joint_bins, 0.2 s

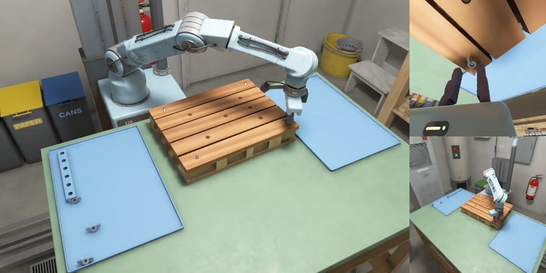R joints -27 55 30 55 -52 91 -35, 574 421 109, 0 -1 -100, -87 50 0, 29. Torso joints 487. Base. Camera 1234 -187 821, -66 30 -69, 41 91 0

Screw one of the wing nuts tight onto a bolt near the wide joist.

130 130 129 132 129 121 128 103 128 128 128 128
